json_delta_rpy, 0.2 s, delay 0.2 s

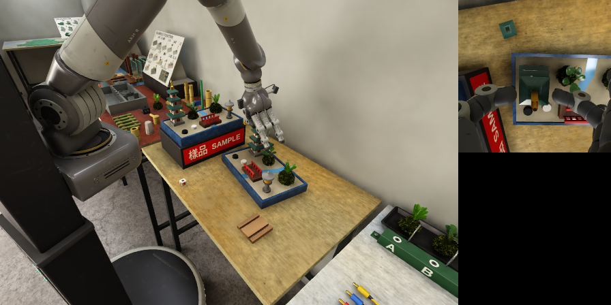R 566 -252 138, 16 -11 -98, -53 -84 1, 47, tips 0 -36 158, 30 108 170, 0 34 161, -30 109 169. Base. Camera -175 -585 581, 70 44 -56, 54 -84 0

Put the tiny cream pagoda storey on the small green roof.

{"arm": {"position": {"x": -7.5, "y": 1.9, "z": 18.0}, "grip": 0.21, "thumb": {"thumb_x": 0.0, "thumb_y": 10.4, "thumb_z": -0.1}, "index": {"index_x": 0.0, "index_y": 3.2, "index_z": -2.6}, "middle": {"middle_x": 0.0, "middle_y": -10.2, "middle_z": 0.1}, "ring": {"ring_x": 0.0, "ring_y": 2.9, "ring_z": -3.0}}}
